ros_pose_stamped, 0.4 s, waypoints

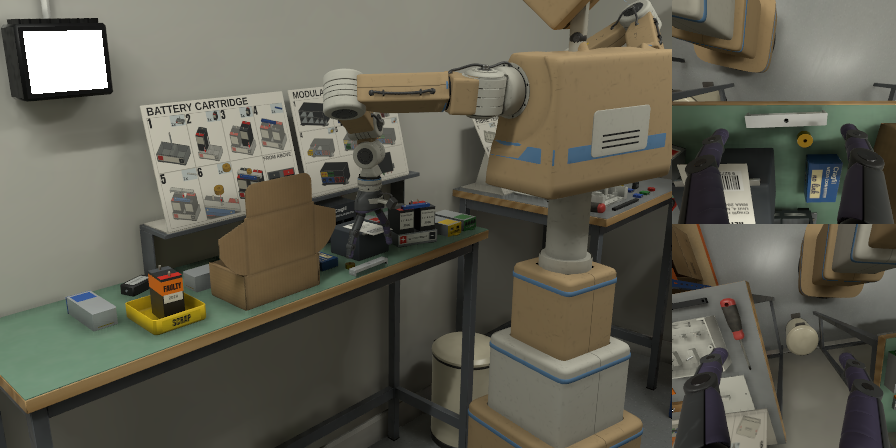R 342 -376 177, 0 0 -100, 0 100 0, 126, tips 0 -74 146, 0 74 147. L 287 392 62, -1 0 -100, -24 97 0, 126, tips 0 75 146, 0 -74 147. Base. Camera -1062 1305 602, 82 -50 -28, -52 -85 -2
right_pose: {position: {x: 0.3417, y: -0.3761, z: 0.1772}, orientation: {x: 0.000, y: -1.000, z: 0.000, w: 0.001}}
right_gripper: {position: 0.1261}
right_thumb: {thumb_x: 0.0000, thumb_y: -0.0744, thumb_z: 0.1461}
right_index: {index_x: 0.0000, index_y: 0.0736, index_z: 0.1467}
left_pose: {position: {x: 0.2874, y: 0.3923, z: 0.0623}, orientation: {x: 0.122, y: -0.992, z: -0.002, w: 0.004}}
left_gripper: {position: 0.1261}
left_thumb: {thumb_x: 0.0000, thumb_y: 0.0749, thumb_z: 0.1461}
left_index: {index_x: 0.0000, index_y: -0.0740, index_z: 0.1467}
base: {forward: 0.0000, left: 0.0000, turn_left: 0.000}

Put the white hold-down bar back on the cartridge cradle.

right_pose: {position: {x: 0.3411, y: -0.3757, z: 0.1776}, orientation: {x: 0.000, y: -1.000, z: -0.001, w: 0.001}}
left_pose: {position: {x: 0.2885, y: 0.3951, z: 0.0174}, orientation: {x: 0.122, y: -0.992, z: 0.000, w: 0.000}}
left_thumb: {thumb_x: 0.0000, thumb_y: 0.0746, thumb_z: 0.1456}
left_index: {index_x: 0.0000, index_y: -0.0735, index_z: 0.1468}
